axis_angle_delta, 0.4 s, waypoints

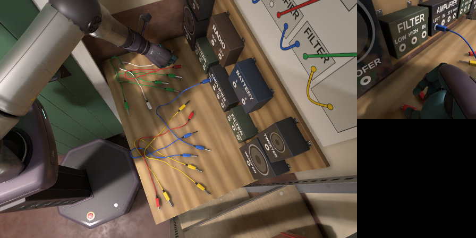R 623 279 58, 59 27 -76, 41 -91 0, 13, tips 16 28 124, 15 67 126, 6 43 74, -10 40 65, -21 40 59. Base. Camera 404 -233 892, 15 27 -95, 92 -38 4

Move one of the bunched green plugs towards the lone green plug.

position: -0.3 -0.3 0.8; rotation: -0.18 0.15 -0.97 0.5; gripper: 1.3; thumb: 0.1 0.0 0.0; index: 0.0 0.0 0.0; middle: 0.0 0.0 0.1; ring: 0.0 0.0 0.1; little: 0.0 -0.1 0.1
